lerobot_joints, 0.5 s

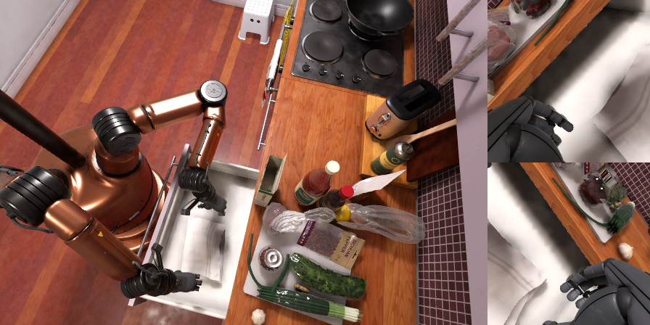R joints -54 63 -39 89 -120 -30 113, 498 141 902, -9 -10 -99, 63 77 -13, 36, tips 13 15 104, 18 64 105, 4 64 105, -11 64 103. L joints 93 75 86 140 -122 84 94, 349 316 847, -6 -25 -97, -72 -66 22, 50, tips 8 11 102, 12 -67 105, 5 -37 62, -8 -34 56. Torso joints 95. Camera 549 261 1833, -29 24 -93, 52 85 6
{"right_j1.pos": -54.0, "right_j2.pos": 62.9, "right_j3.pos": -38.8, "right_j4.pos": 88.8, "right_j5.pos": -119.7, "right_j6.pos": -29.7, "right_j7.pos": 112.8, "right_grip.pos": 45, "right_thumb_x.pos": 12.8, "right_thumb_y.pos": 15.3, "right_thumb_z.pos": 104.4, "right_index_x.pos": 18.1, "right_index_y.pos": 63.9, "right_index_z.pos": 105.2, "right_middle_x.pos": 3.6, "right_middle_y.pos": 63.8, "right_middle_z.pos": 105.1, "right_ring_x.pos": -10.6, "right_ring_y.pos": 63.7, "right_ring_z.pos": 102.5, "left_j1.pos": 93.3, "left_j2.pos": 75.1, "left_j3.pos": 86.1, "left_j4.pos": 140.0, "left_j5.pos": -121.7, "left_j6.pos": 84.0, "left_j7.pos": 94.4, "left_grip.pos": 63, "left_thumb_x.pos": 8.5, "left_thumb_y.pos": 11.4, "left_thumb_z.pos": 102.5, "left_index_x.pos": 12.2, "left_index_y.pos": -66.8, "left_index_z.pos": 104.9, "left_middle_x.pos": 5.1, "left_middle_y.pos": -36.6, "left_middle_z.pos": 62.1, "left_ring_x.pos": -8.4, "left_ring_y.pos": -33.7, "left_ring_z.pos": 55.7, "t1.pos": 94.8}

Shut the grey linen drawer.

{"right_j1.pos": -54.2, "right_j2.pos": 63.0, "right_j3.pos": -39.1, "right_j4.pos": 88.8, "right_j5.pos": -119.6, "right_j6.pos": -29.9, "right_j7.pos": 112.8, "right_grip.pos": 45, "right_thumb_x.pos": 12.4, "right_thumb_y.pos": 15.1, "right_thumb_z.pos": 104.5, "right_index_x.pos": 17.9, "right_index_y.pos": 64.1, "right_index_z.pos": 105.1, "right_middle_x.pos": 3.6, "right_middle_y.pos": 64.0, "right_middle_z.pos": 105.1, "right_ring_x.pos": -10.6, "right_ring_y.pos": 63.1, "right_ring_z.pos": 102.5, "left_j1.pos": 87.2, "left_j2.pos": 64.6, "left_j3.pos": 97.2, "left_j4.pos": 134.9, "left_j5.pos": -104.9, "left_j6.pos": 90.9, "left_j7.pos": 86.6, "left_grip.pos": 62, "left_thumb_x.pos": 8.4, "left_thumb_y.pos": 11.5, "left_thumb_z.pos": 103.0, "left_index_x.pos": 12.2, "left_index_y.pos": -66.9, "left_index_z.pos": 104.9, "left_middle_x.pos": 5.5, "left_middle_y.pos": -36.6, "left_middle_z.pos": 62.8, "left_ring_x.pos": -8.4, "left_ring_y.pos": -33.7, "left_ring_z.pos": 55.9, "t1.pos": 94.0}
